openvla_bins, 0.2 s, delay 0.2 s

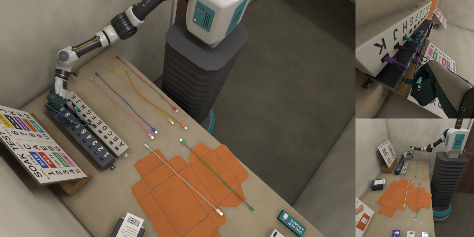R -600 -62 1182, -75 66 6, 64 75 -20, 0, tips 16 38 107, 19 52 109, 7 45 63, -10 43 56, -22 42 51. Base. Camera 2041, 11 -40 -91

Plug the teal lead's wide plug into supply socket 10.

128 128 129 128 128 128 0 128 129 128 128 127 127 128 128 128 128 128 128 128 128 128 128 128 128
